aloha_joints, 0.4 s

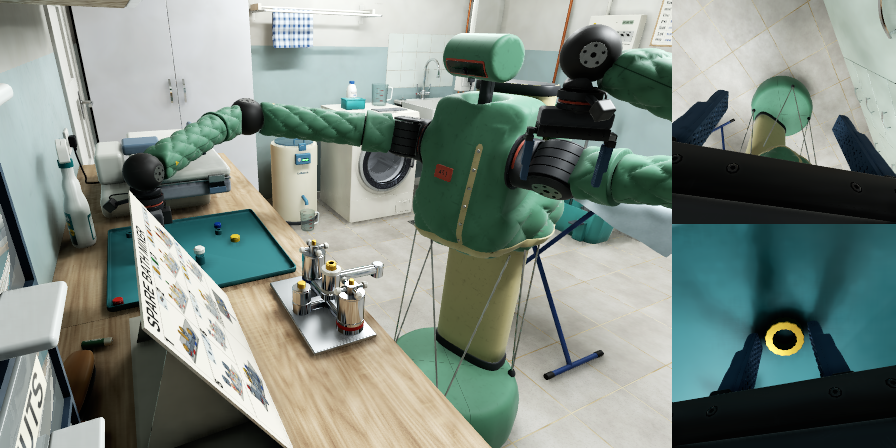R joints 100 46 -104 81 -83 84 -129, 907 -361 878, 0 0 -100, -29 -96 0, 49. L joints 131 78 -90 136 -54 110 -85, 416 361 1157, -1 0 -100, 50 -86 0, 110. Torso joints 528. Base. Camera 1226 622 1384, -63 -66 -41, -73 68 2
[2.280, 1.362, -1.567, 2.374, -0.939, 1.925, -1.486, 1.00, 1.739, 0.808, -1.807, 1.421, -1.442, 1.473, -2.251, 0.45, 0.528, 0.000, 0.000, 0.000]

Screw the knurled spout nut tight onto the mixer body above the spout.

[2.280, 1.362, -1.567, 2.373, -0.939, 1.925, -1.486, 1.00, 1.738, 0.808, -1.806, 1.421, -1.444, 1.472, -2.251, 0.08, 0.528, 0.000, 0.000, 0.000]
